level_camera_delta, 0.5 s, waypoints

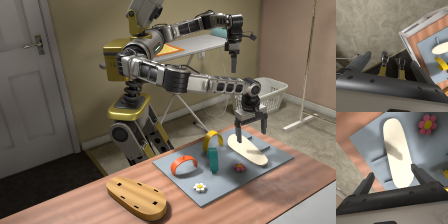R 286 654 1097, 8 100 3, -93 8 -35, 101. L 282 485 1462, 0 100 0, -22 0 -98, 110. Base. Camera 733, -3 43 90, 100 7 0

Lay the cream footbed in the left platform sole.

R486496489502500498500 L500500500 B500500500
